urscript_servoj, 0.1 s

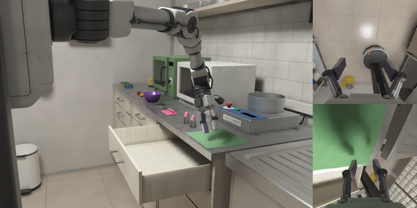R joints 103 61 57 -39 -64 43, 304 -747 940, -48 2 -88, -85 -25 46, 44. L joints 128 0 100 0 -28 0, 563 247 1061, 0 0 -100, 0 -100 0, 96. Torso joints 826. Camera -584 -172 1276, 91 -35 -22, -35 -94 1
servoj([1.8036, 1.0629, 0.9879, -0.6891, -1.1203, 0.7440]) # right
rq_move(138) # right
servoj([2.2267, 0.0037, 1.7420, -0.0010, -0.4831, -0.0021]) # left
rq_move(0) # left
set_torso([0.826])

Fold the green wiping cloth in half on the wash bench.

servoj([1.9119, 1.2471, 0.9345, -0.6833, -1.0176, 0.6885]) # right
servoj([2.2268, 0.0030, 1.7419, -0.0035, -0.4831, 0.0006]) # left
